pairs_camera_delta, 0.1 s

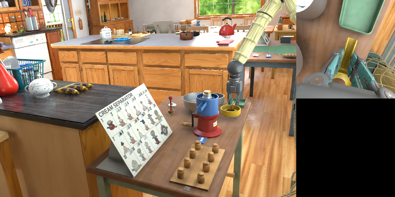R 512 40 1629, 7 94 34, 88 10 -46, 21. Base. Camera 668, -7 -94 -34

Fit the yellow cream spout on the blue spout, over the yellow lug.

position x=-11 y=-40 z=-24 rotation rx=-0.2 ry=-0.4 rz=-0.2 grip=-21 | base forward=+0 left=+0 turn_left=+0.0
